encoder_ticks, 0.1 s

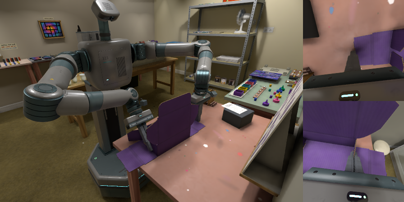R joints 87 30 -110 128 -144 87 -69, 589 -115 19, 63 -4 -77, -7 -100 0, 2. L joints 95 42 -109 103 -91 75 -123, 595 243 13, 0 2 -100, -7 -100 -2, 0. Torso joints 610. Base. Camera 999 -450 524, -68 58 -45, 66 75 -3
3039,2391,795,3508,413,3042,1260,2,3126,2528,812,3225,1015,2902,646,0,610,0,0,2048

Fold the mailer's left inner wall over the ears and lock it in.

3027,2391,789,3485,414,3014,1248,0,3115,2573,852,3221,1075,2859,584,0,609,0,0,2048
